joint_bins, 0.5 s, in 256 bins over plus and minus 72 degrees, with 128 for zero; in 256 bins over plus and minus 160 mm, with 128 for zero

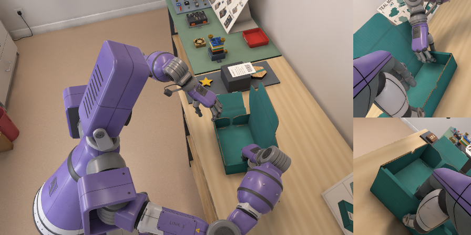R joints 104 41 -68 79 106 -77 -58, 558 -130 899, 0 1 -100, -2 100 1, 4, tips 17 37 124, 20 57 125, 4 54 124, -12 51 121. L joints 107 47 -55 123 77 -77 25, 476 66 1026, 6 -6 -100, -68 73 -9, 40, tips 15 -19 125, 21 -74 125, 4 -75 125, -12 -76 122. Torso joints 364. Base. Camera 200 -595 1898, 15 62 -77, 93 -34 -10

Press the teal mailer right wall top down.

129 126 128 125 129 125 124 15 127 113 134 128 138 132 128 132 130 128 129 129 122 140 137 91 171 120 44 110 128 128 128 128 128 128 128 128 128 128 128 128 127 128 128 128
